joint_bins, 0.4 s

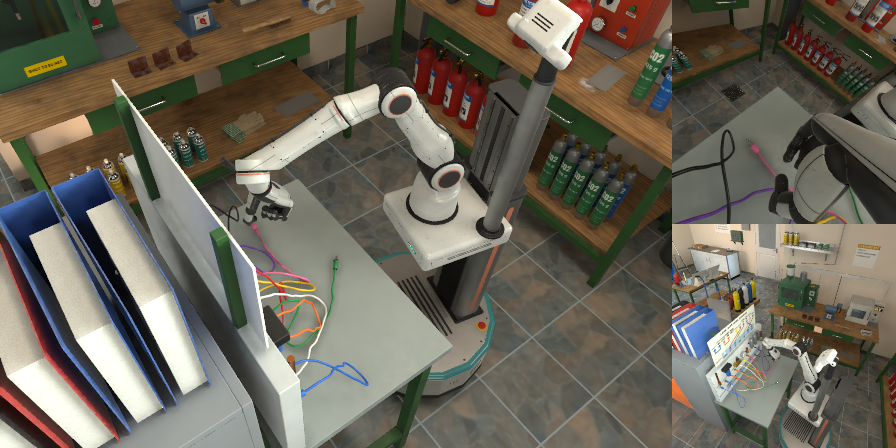R joints 6 25 95 -41 86 133, 609 -127 129, 36 2 -93, -84 -42 -34, 11, tips 24 43 154, 25 90 157, 9 62 105, -14 57 94, -30 55 84. Torso joints 540. Base. Camera 831 953 1409, -26 -58 -77, -92 39 1

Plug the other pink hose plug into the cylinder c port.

112 154 109 85 166 167 20 128 128 128 128 128 128 128 128 128 128 128 128 128 128 128 128 128 128 128
